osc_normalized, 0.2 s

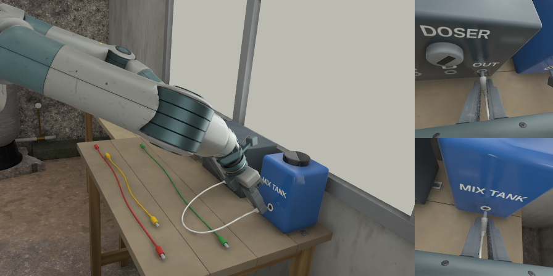R 759 -347 64, 57 -8 -82, 0 -100 9, 13. L 761 -154 64, 52 -26 -81, 0 -95 31, 13. Base. Camera 145 -1017 591, 49 80 -34, 87 -49 9

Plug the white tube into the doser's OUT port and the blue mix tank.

[0.038, 0.004, 0.002, 0.000, 0.000, 0.000, 1.00, 0.044, 0.006, 0.003, -0.001, -0.016, 0.013, 1.00, 0.000, 0.000, 0.000]
